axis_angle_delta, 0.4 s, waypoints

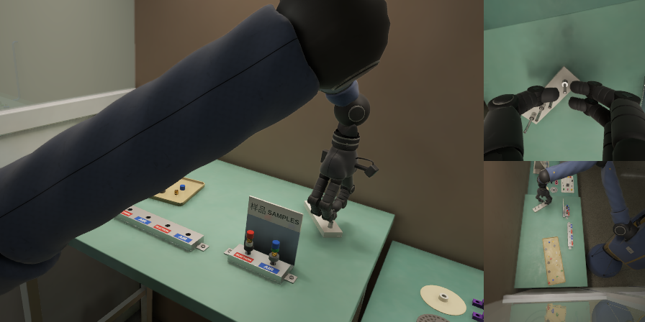R 324 -963 51, 0 0 -100, -51 86 0, 16, tips 0 -20 159, 15 18 160, -15 18 160. Base. Camera -394 -479 501, 88 -30 -37, -28 -95 9

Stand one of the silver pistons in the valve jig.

position: 0.0 0.1 -3.5; rotation: -0.83 -0.36 -0.42 0.1; thumb: 0.0 -0.1 0.0; index: 0.0 0.0 0.1; middle: 0.0 0.0 0.1
base: 0.0 0.0 0.0
